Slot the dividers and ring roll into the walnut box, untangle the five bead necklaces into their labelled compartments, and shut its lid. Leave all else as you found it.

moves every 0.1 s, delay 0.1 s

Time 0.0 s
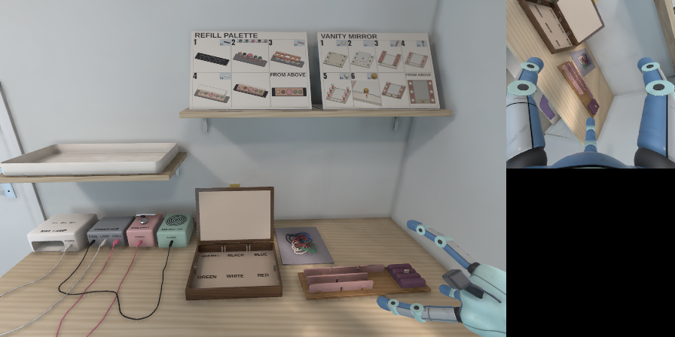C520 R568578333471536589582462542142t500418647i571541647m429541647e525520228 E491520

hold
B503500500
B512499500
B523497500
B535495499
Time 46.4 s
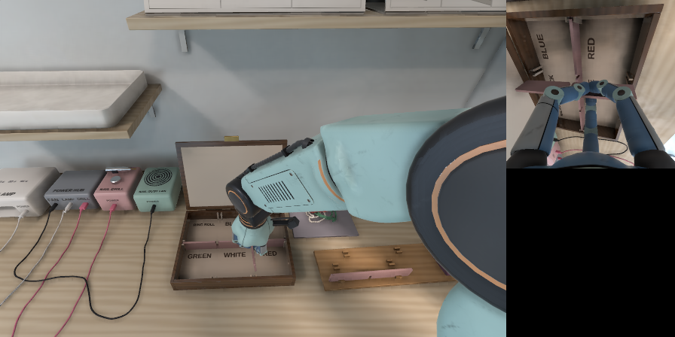C539 R497636339499598521452518414001t500492645i506500645m492506647e534520271 E492539

R502503498499505505500
R501503499500504505500
R501502499500503504500
R501501499499502502500
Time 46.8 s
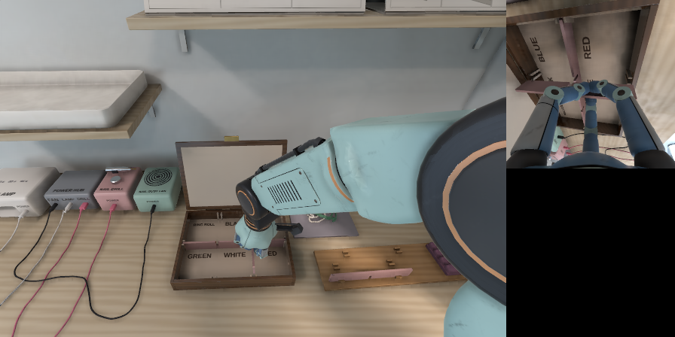C539 R497637339493598520445513417001t500492645i506500645m492506647e536519270 E492540

R501503499499501501500
R500504500
R500504500499500500500
R500503501
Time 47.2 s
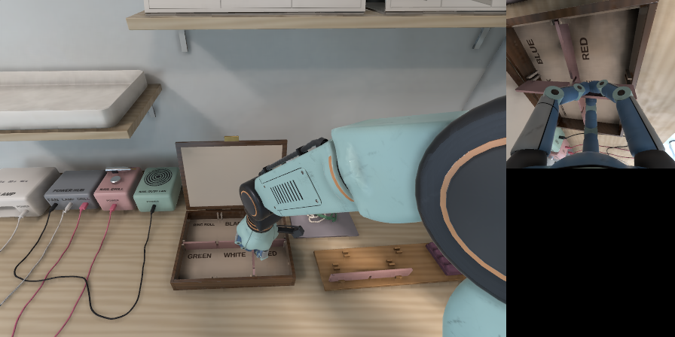C539 R498639338492598519444511418001t500492645i506500645m492506647e536520271 E492540

R500502501499500500500
R500502501499500500500
R500501502
R500501503
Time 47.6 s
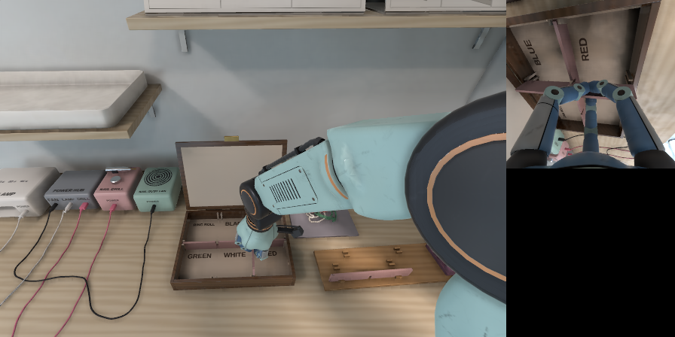C539 R498640339492598518444510418001t500492645i506500645m492506647e535520272 E492539

R500502501501500500500
R499503500502500500500t500516490i477490483m525484481
R499503500503500500500t500518488i475489479m527482477
R500502499t500515491i479491484m523484482
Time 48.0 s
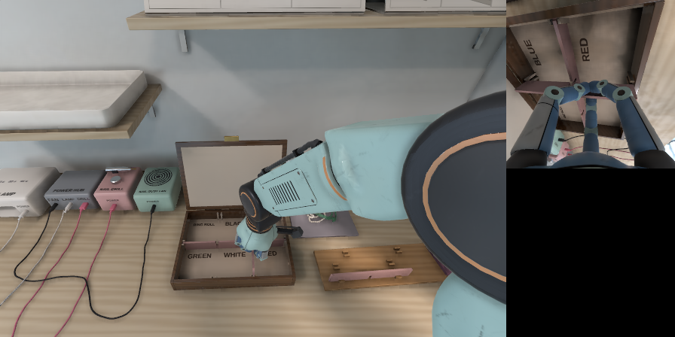C539 R497641339492598519444512418000t500492645i506500645m492506647e535521273 E492539

R499501499501501500500t500516491i477490483m524484481
R499502499501501500500t500515491i479491484m523485482
R501502500501499500500
R503501500
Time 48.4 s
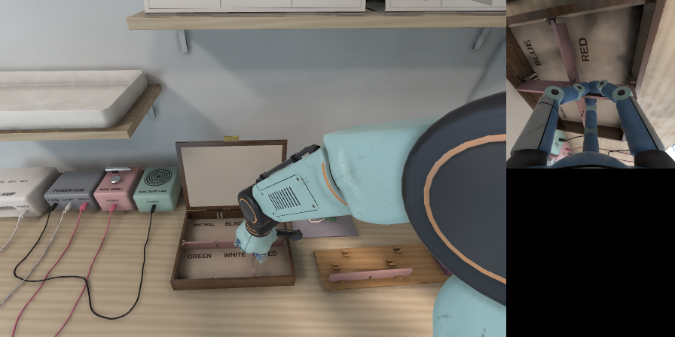C539 R497641339492597522443513419001t500492645i506500645m492506647e535520272 E492540

R501501500
R498502499500501500500
R499502499
R500501500500500500500
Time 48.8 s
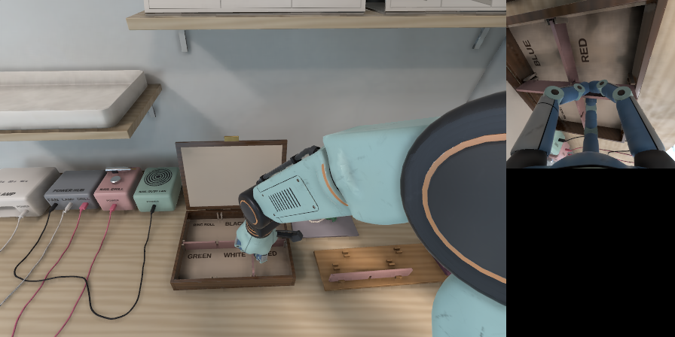C539 R497642339492597522443513419001t500492645i506500645m492506647e535521273 E492539

hold
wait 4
R500501500
R500503499
R500506499
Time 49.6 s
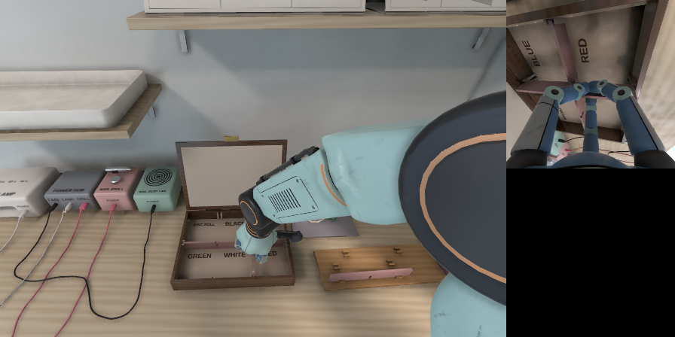C539 R497643339492597522443513419001t500492645i506500645m492506647e535521273 E492539

R500507500
R500508500
R500508500
R500507500
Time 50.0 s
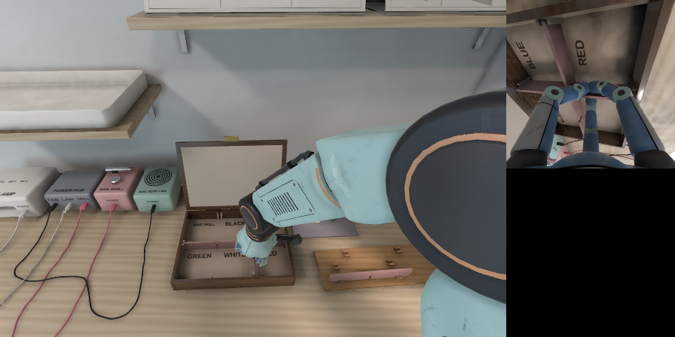C539 R497646339492597522443513419001t500492645i506500645m492506647e534522274 E492539

R500506500
R500506500501499500500
R500505500
R500502500501500500500
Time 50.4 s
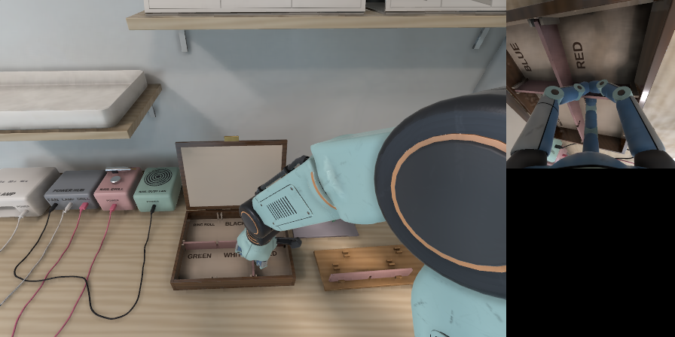C539 R497649339492597522444514418001t500492645i506500645m492506647e533523276 E492540

Rt500516490i477491483m525484481
Rt500519488i475489480m527483478
Rt500521486i472488477m530481474
Rt500522485i471487475m531481473
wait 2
Rt500511493i484493489m517489488
Rt500499500i499500500m500499500
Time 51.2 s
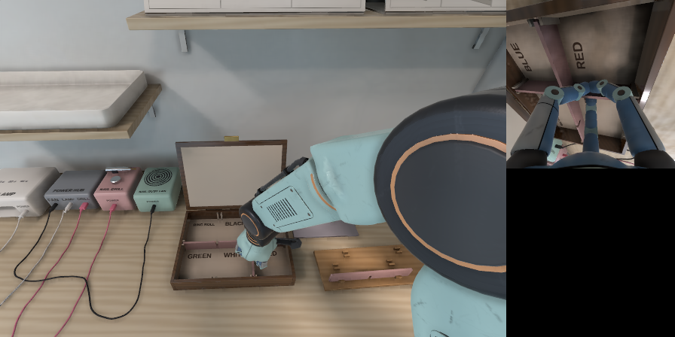C539 R497649339492597523444515419000t500492645i506500645m492506647e533523276 E492539

Rt500498500i502501500m498501500
Rt500496500i503502500m497502500
Rt500498500i503502500m497502500
Rm498501500
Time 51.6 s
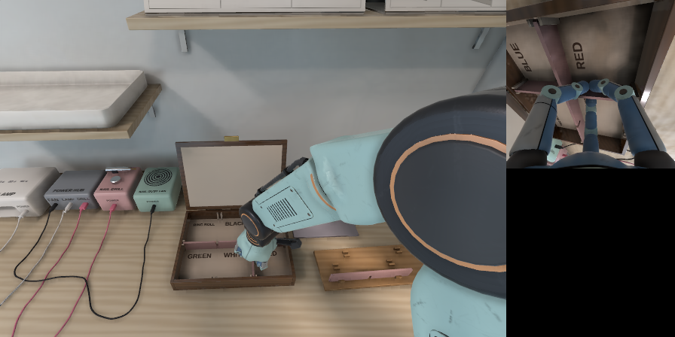C539 R498649339492597523444515419007t500488645i509501645m489507647e533523276 E492539

Ri502502500
Ri501501500
Rt500499500i503503500m499501499
Ri503503501
Rt500497501i503504501m498500500
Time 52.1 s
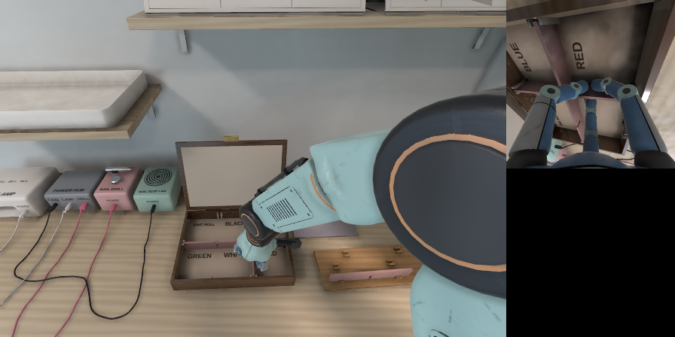C539 R498649339492597523444515419011t500487645i512504645m487508646e533523276 E492539

hold
Ri501503500
Ri500502500
Rt500499501
R500496500501502500500
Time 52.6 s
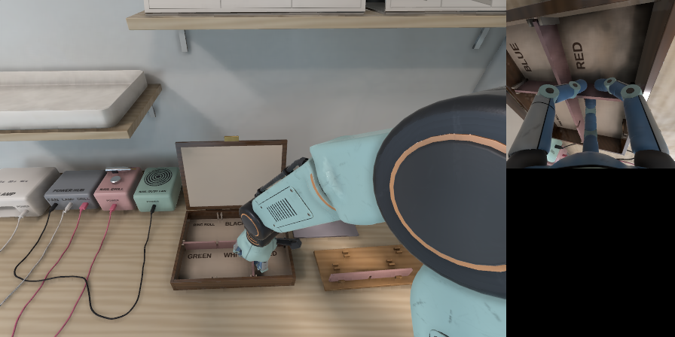C539 R498649339492597523444515419016t500485646i514508646m486508647e533523276 E492539

R500487500502504499500
R503479501504508498500t500495500i505503501m496502500
R508474503507512498500i506504501
R514476504508513497500i504503501
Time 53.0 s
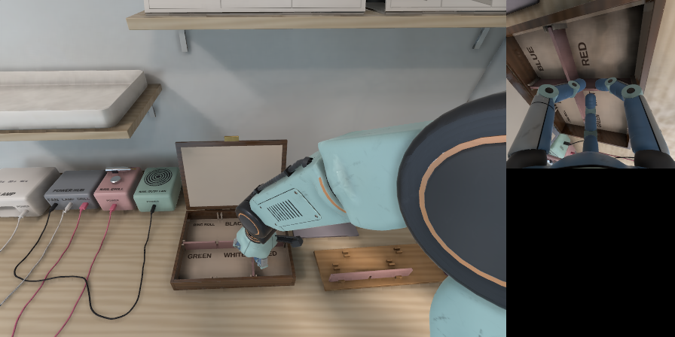C539 R499642339496596528437519425021t500481647i516509647m484509647e534521272 E492539

R521480507508514497500i501501500m498501500
R527487509508515497500
R532492510509516496500
R534495511509516496500
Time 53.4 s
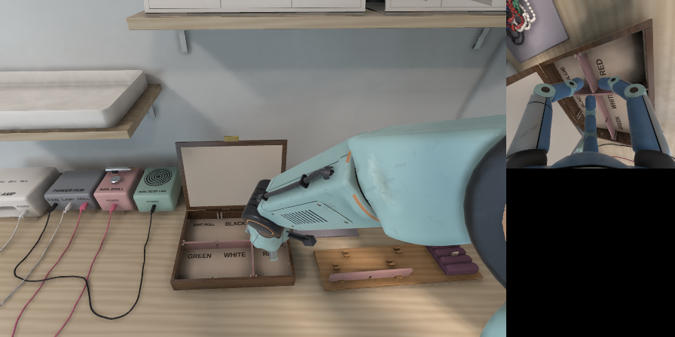C539 R509634343508591540423531444027t500479647i519511647m482510647e538517266 E492540

R535496511508515497500
R538496509507516498500
R540496507506517499500
R541496503504517500500
